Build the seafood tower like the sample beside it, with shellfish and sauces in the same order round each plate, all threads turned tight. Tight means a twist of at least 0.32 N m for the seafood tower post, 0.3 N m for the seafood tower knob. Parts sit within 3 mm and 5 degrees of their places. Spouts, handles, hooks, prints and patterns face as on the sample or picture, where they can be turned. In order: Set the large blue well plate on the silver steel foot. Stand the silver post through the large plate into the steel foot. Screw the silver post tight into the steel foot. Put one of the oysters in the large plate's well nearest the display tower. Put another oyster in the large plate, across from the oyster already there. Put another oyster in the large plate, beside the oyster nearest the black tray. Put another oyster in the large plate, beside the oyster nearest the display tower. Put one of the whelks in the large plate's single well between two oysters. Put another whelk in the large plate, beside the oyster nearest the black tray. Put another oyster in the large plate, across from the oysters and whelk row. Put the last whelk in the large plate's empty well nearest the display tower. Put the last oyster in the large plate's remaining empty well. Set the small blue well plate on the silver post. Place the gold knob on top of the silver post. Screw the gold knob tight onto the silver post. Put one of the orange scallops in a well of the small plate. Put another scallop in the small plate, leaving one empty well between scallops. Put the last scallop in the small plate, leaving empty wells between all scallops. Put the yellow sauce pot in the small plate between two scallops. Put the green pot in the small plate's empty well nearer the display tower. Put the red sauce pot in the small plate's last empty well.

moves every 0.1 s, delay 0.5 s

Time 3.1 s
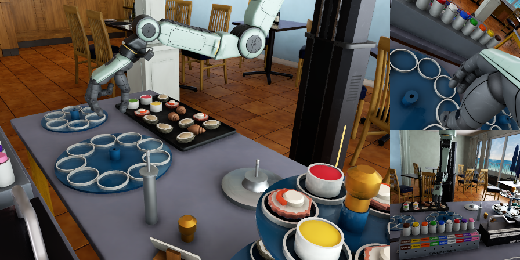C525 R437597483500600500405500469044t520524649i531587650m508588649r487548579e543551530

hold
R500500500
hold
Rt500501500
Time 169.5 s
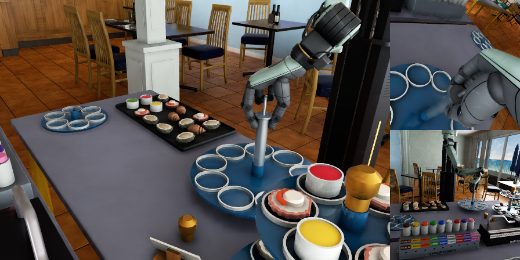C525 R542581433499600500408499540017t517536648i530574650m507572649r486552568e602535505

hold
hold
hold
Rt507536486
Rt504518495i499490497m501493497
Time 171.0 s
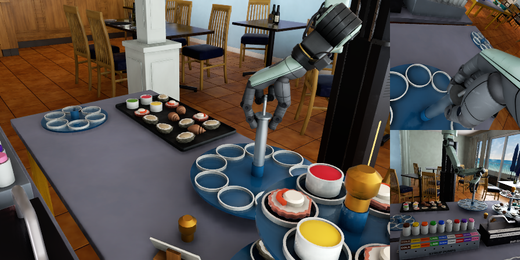C525 R542581433499600500408499540022t517534648i530576650m507574649r486552568e602535505

Rr500498505
Rr500499504
hold
Rr500500501
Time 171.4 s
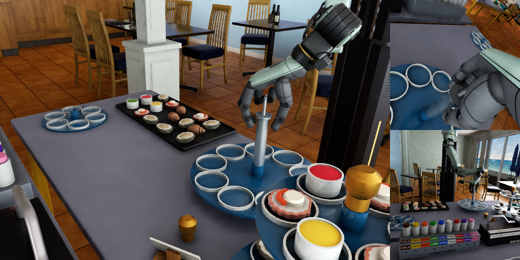C525 R542581433499600500408499540038t518528648i530584650m507584650r487550572e602535505

hold
Ri500499500
R499500500500498500500t500503500i500497500m500497500
R497499501500495499500t501504500m500498500
R497499501500488499500t501514497i500493498m500494498r500500497
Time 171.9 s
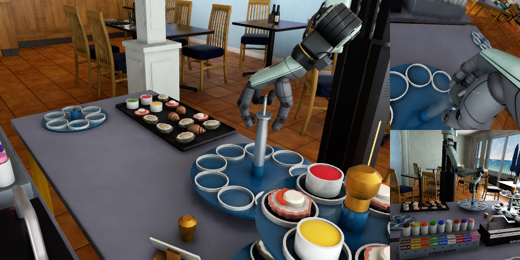C525 R542581433499600500408499540042t519525648i530587650m508587650r487549579e602535505

R499500501500480499500t500501500i500499500m500499500r500500501
R501501501500472499500t500505499i500496499m500497499r500500499
R500500501500465500500t499496501i500503501m500502501r500500502
R500500501499462500500t499496501
R500500501499464500500t498495501
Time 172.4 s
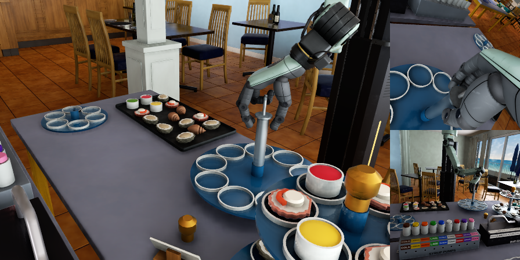C525 R541581433500600500406500535036t520529648i530584650m508584649r487549579e602536506

R500500500499465500500t499498501
R500500500499466500500t500501500
R500500500499467500500
R500500500499468500500
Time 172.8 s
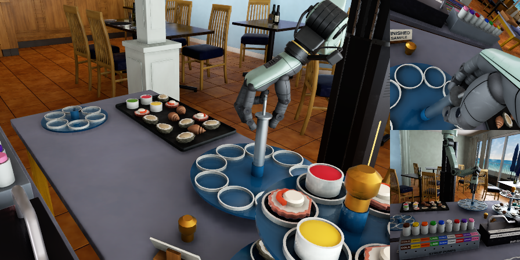C525 R541581433501600501401501489032t520531648i530582650m508582649r487549579e604541516

R500500500499468500500
R500500500499468500500
R500500500500468500500
R500500500500467499500
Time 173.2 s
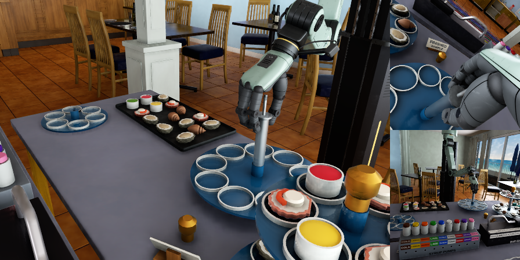C525 R541581433500600501420501440037t519528649i530584650m508584649r487549580e604546526

R500500500500466499500
R500500500500466499500
R500500500500465499500
R500500500500463499500
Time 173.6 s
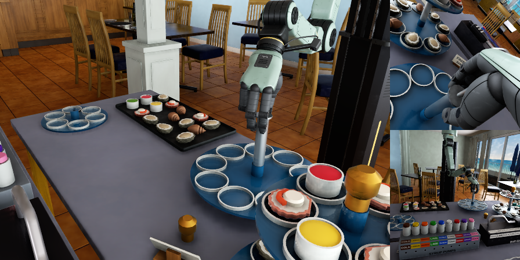C525 R541581433499600500459500409036t519529649i530584650m508584649r487549580e601546529

R500500500500462499500
R500499500500461499500
R501499500500460500500
R500499501501463500500
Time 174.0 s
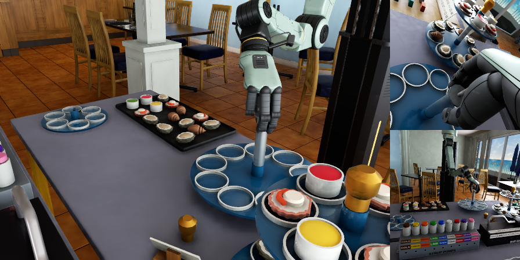C525 R541581433499600500503500400036t519529649i530584650m508584649r487549580e592542525

R500499501501471499500
R501499500500481499500
R501500500500492500500
hold
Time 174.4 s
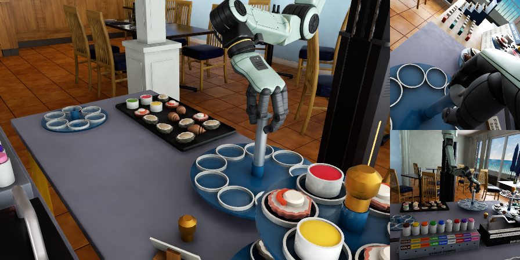C525 R541581433500600499564500423036t519529649i530584650m508584649r487549580e580533516

hold
hold
hold
hold
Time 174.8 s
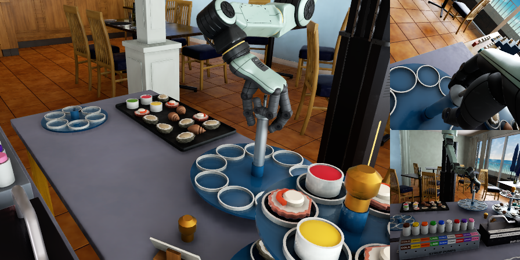C525 R542581433501600499588499453036t519529649i530584650m508584649r487549580e572522506

R499500500
hold
hold
hold
R500500500500501500500t500503500i500496500m500497500
